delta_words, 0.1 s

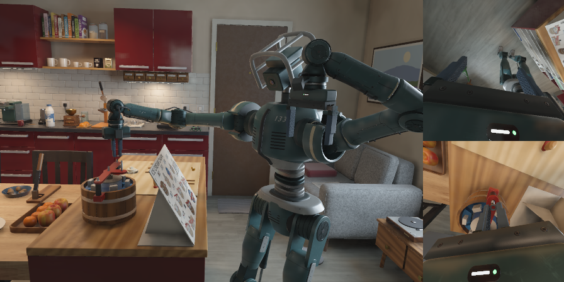R -406 337 1323, 1 100 0, 85 0 53, 14. L 256 139 791, 0 100 0, -58 0 82, 110. Base. Camera 564, 1 20 98, 100 -3 0

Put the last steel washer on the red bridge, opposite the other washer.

R left 2 down 12 away 1 tipaway 0 close 14 L right 0 B500500500
